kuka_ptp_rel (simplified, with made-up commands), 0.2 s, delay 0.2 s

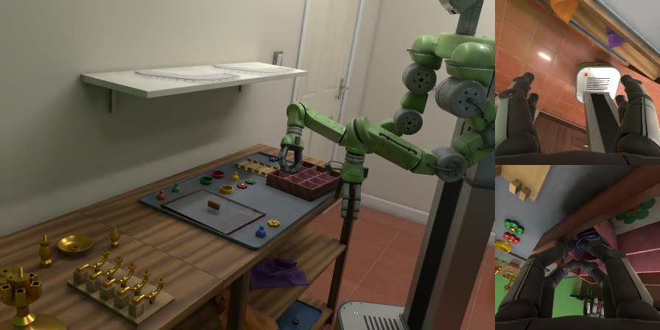R joints 8 2 39 70 160 138 -67, 533 -133 59, 6 51 -86, -95 -24 -21, 0, tips 18 -8 146, 18 8 147, -18 6 146, -18 -6 146. L joints 4 -55 89 78 121 146 -153, 363 218 86, 0 0 -100, 0 -100 0, 126, tips 18 74 147, 18 -74 147, -18 -74 147, -18 74 147. Torso joints 708. Base. Camera 688 1586 657, 1 -95 -33, -99 -4 11

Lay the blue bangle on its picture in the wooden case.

R: GRIP(7.1)
R: SET_thumb({thumb_x 0.0, thumb_y -2.1, thumb_z 0.8})
R: SET_index({index_x 0.0, index_y 2.2, index_z 0.8})
R: SET_middle({middle_x 0.0, middle_y 2.1, middle_z 0.8})
R: SET_ring({ring_x 0.0, ring_y -2.1, ring_z 0.8})
